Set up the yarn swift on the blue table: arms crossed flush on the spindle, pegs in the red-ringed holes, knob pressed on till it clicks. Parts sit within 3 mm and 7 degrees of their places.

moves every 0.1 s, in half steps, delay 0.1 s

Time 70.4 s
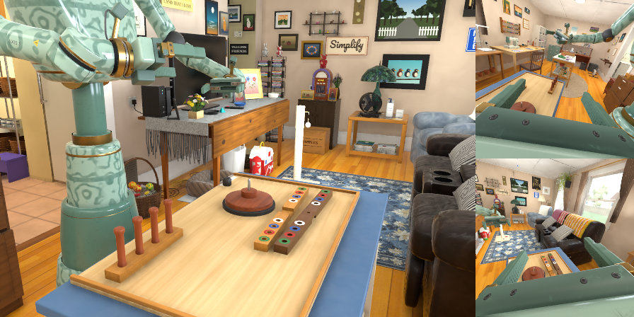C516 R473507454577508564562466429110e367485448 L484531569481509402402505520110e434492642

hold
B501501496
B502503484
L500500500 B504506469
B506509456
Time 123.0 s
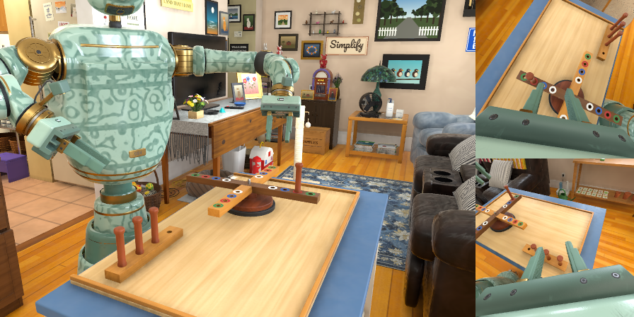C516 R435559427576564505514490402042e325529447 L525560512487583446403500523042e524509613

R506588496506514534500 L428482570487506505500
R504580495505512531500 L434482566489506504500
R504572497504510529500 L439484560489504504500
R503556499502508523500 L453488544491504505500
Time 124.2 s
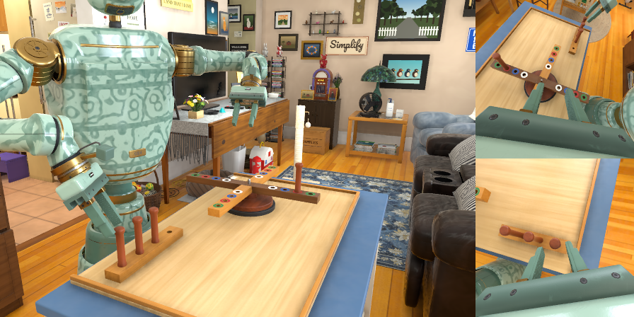C516 R438589425547588501502500400042e342540443 L502554534481574435404500528042e512509642

R521544499
R515540501497500501500 L499498502
R511538501
R506534501500500500500
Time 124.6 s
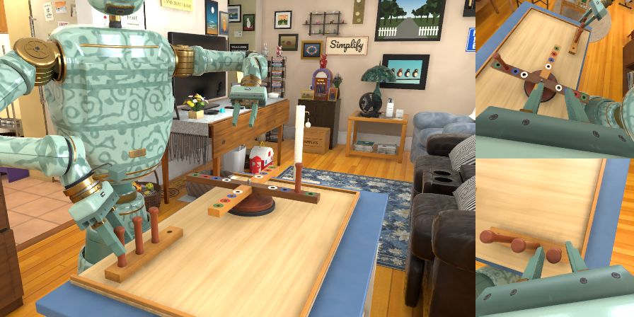C516 R442599425547588501502500400042e347545445 L502554534481574435404500528042e512509642

R504528500
R502516501
R500504500
hold
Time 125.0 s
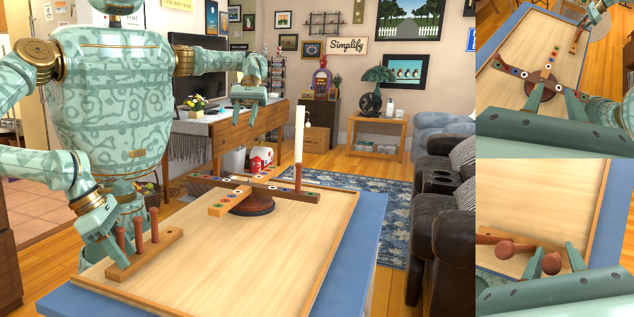C516 R443605425547588501502500400042e349548446 L502554534481574435404500528042e512509642

R498498499500500500460
R500498500500500500460
R500498500500500500460
hold
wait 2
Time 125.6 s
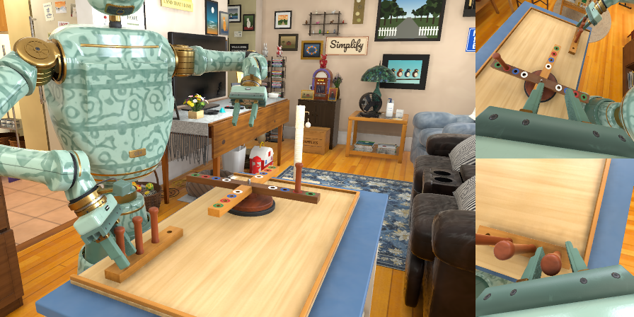C516 R443605425547588501502500400041e349548446 L502554534481574435404500528042e512509642

R499500502500500500473
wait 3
R500496500
R500478500
R500456500
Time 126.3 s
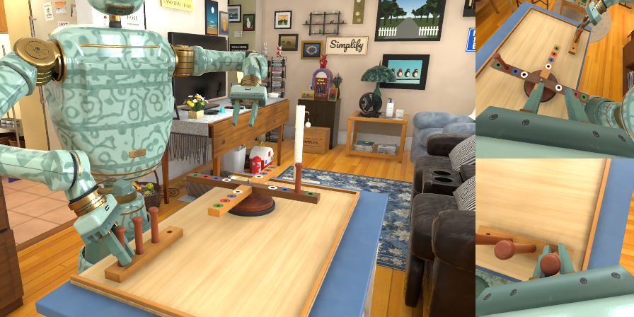C516 R443605425547588501502500400015e349548446 L502554534481574435404500528042e512509642

R496446500
R491442500
R482430500
R475422506
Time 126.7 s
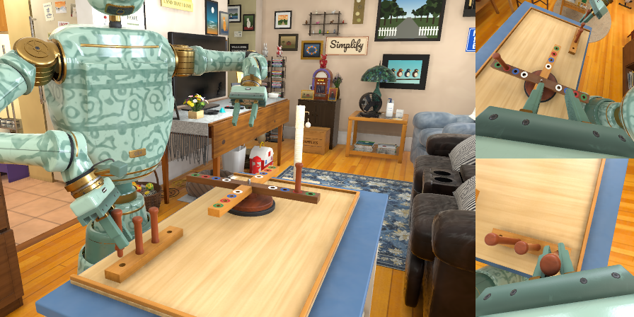C516 R443594425547588501502500400015e347543443 L502554534481574435404500528042e512509642

R480422528500494500500
R492430554500486500500
R513460581500480500500
R531490599502476501500
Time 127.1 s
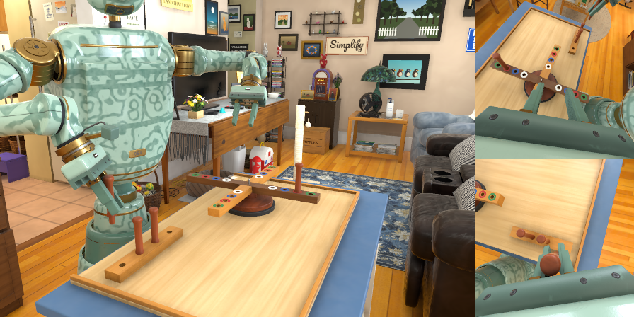C516 R439578431547588502507499400015e342535441 L502554534481574435404500528042e512509642

R538504604502474501500
R538506604500474500500e546530502
R538506604501474498500
R538506604501474498500
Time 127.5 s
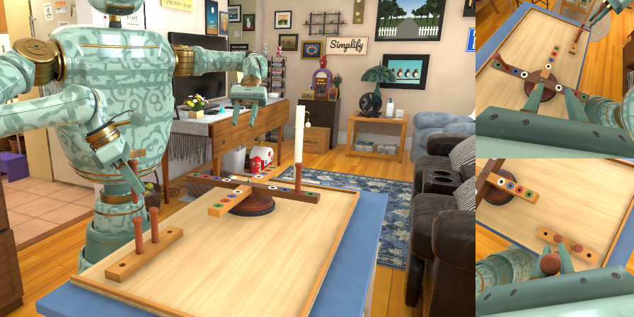C516 R446577453545589511525499403015e350539441 L502554534481574435404500528042e512509642

R536506603500474500500
R537506606500476500500
R537506606502476501500
R536506603502474501500
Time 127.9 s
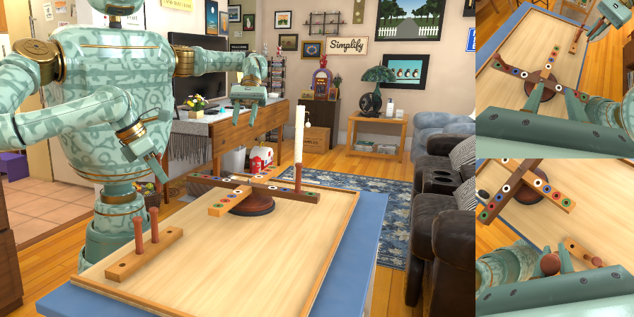C516 R455579476542588520543499410015e364544443 L502554534481574435404500528042e512510642

R537506601500474500500
R536506603500476500500
R536506603501476498500
R536506603501474498500e577516543
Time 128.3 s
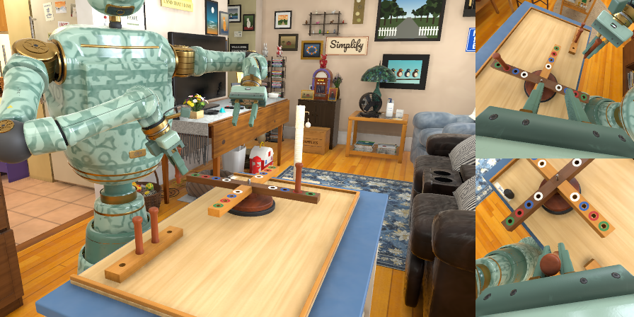C516 R463580499537589528560500420015e382548447 L502554534481574435404500528042e512510642

R536504603500474500500e579512548
R534504602500476500500
R532504592501478498500
R529506580501480498500
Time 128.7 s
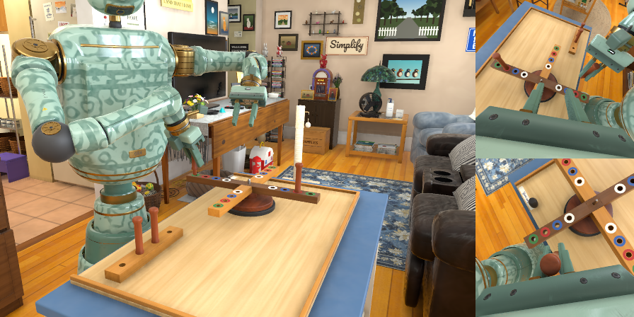C516 R471582521531589535574500433015e400550458 L502554534481574435404500528042e512509642

R519514558500486500500
R510520531500492500500
R503516512
hold
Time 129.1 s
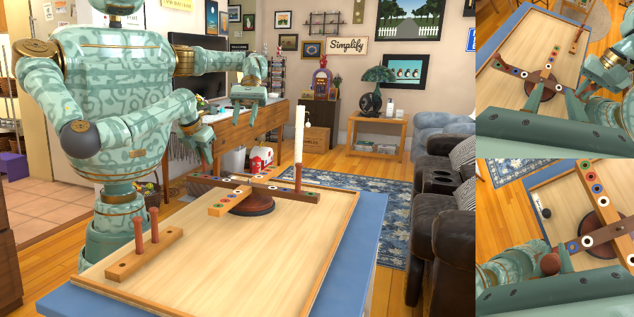C516 R475585535527589538582500442015e409550466 L502554534481574435404500528042e512509642

hold
hold
hold
R501502498
R504506497
